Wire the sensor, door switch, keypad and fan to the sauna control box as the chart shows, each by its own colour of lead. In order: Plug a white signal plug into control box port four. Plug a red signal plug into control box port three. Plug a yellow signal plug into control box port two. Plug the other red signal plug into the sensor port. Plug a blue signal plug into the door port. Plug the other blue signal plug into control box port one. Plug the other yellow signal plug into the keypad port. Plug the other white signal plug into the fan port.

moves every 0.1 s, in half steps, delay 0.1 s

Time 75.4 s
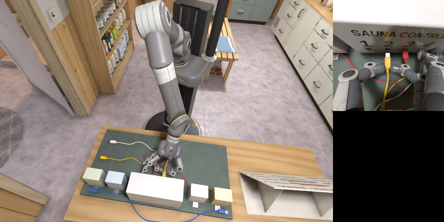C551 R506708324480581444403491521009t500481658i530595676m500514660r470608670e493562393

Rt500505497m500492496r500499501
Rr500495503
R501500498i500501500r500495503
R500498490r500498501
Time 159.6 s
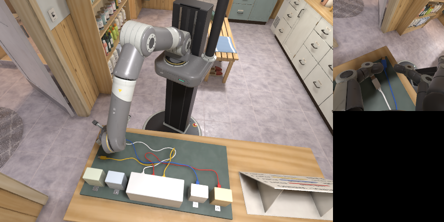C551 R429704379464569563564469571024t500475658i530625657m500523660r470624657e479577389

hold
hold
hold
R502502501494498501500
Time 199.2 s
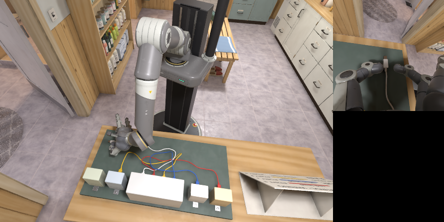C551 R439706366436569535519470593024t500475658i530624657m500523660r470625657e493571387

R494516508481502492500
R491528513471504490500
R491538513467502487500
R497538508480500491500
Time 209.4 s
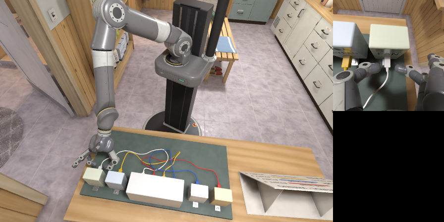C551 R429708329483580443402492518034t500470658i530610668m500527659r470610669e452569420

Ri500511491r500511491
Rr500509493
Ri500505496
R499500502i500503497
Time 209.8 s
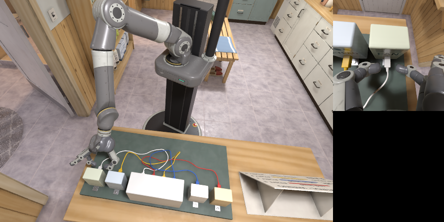C551 R429708329483580443402492518035t500469657i530619662m500528660r470624658e452569420

R501498503
R501498503i500505496
R501496503i500505496
R501490503
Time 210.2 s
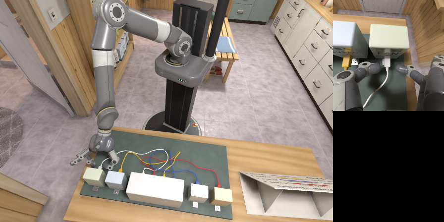C551 R429707329483580443402492518035t500469657i530620661m500528660r470625657e452568421

R501472506i500503497
R501446516
R520432528498498499500
R553432539495494497500
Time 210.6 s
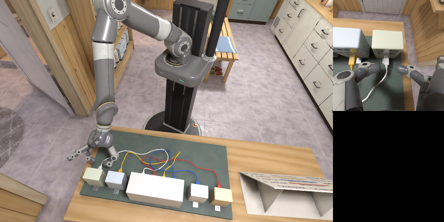C551 R429699332482580442402492518035t500469657i530624657m500528660r470625657e454563424

R578438541491492496500
R591442538489490495500
R594446536489488495500
R596448534489488495500
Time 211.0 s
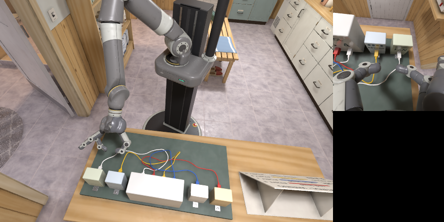C551 R447685340488576436401495513035t500469657i530624657m500528660r470625657e458551437

R592452532487488494500
R586454530489490495500
R569462523491492496500
R549476514493494495500
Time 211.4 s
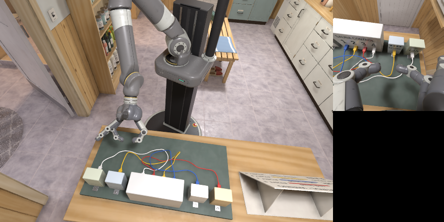C551 R466675347495571430400498506035t500469657i530624657m500528660r470625657e462544449

R526488508495496497500
hold
hold
R501500498
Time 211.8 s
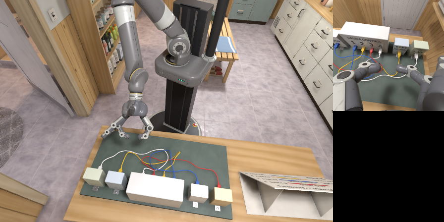C551 R471672349497569428400500504035t500469657i530624657m500528660r470625657e463542453

hold
hold
hold
hold
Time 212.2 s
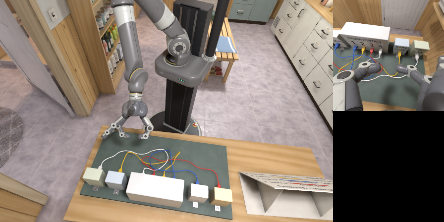C551 R471672349497569428400500504035t500469657i530624657m500528660r470625657e463542453

hold
hold
hold
hold
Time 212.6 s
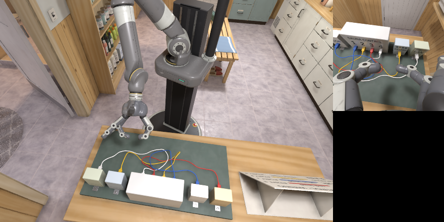C551 R471672349497569428400500504035t500469657i530624657m500528660r470625657e463542453

done
